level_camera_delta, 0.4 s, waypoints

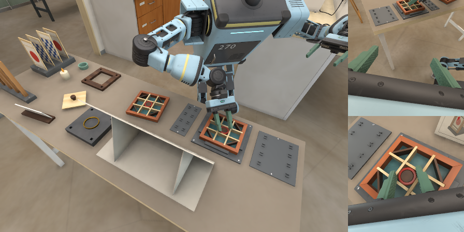R 219 577 448, 21 66 -72, -96 -1 -28, 40. L 686 425 732, -70 52 -49, -47 17 87, 110. Base. Camera 623, 1 75 66, 100 -1 0

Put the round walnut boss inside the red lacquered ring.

R499488501500500500514 B500500500
